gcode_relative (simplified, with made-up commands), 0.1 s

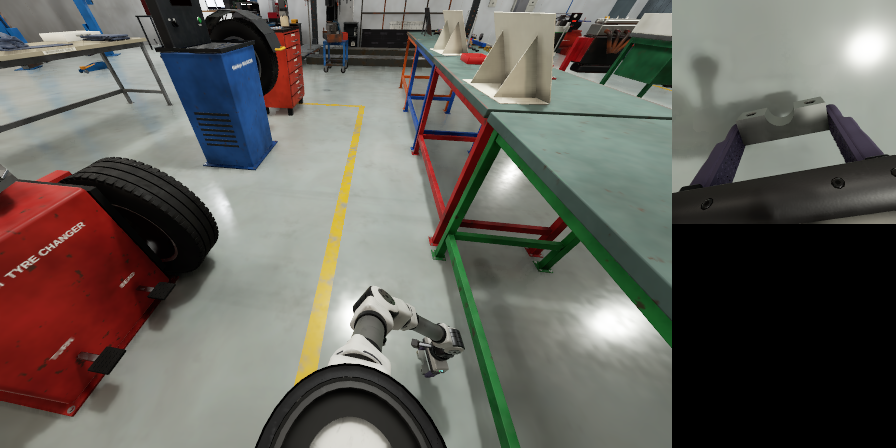R 556 -297 79, -3 11 -99, 99 14 -1, 80. Base. Camera 251 12 1077, 71 10 -69, 14 -99 0

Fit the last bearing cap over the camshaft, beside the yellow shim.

G91 G1 X-0.7 Y7.2 Z17.2 A0.0 B0.0 C0.0 S69.6
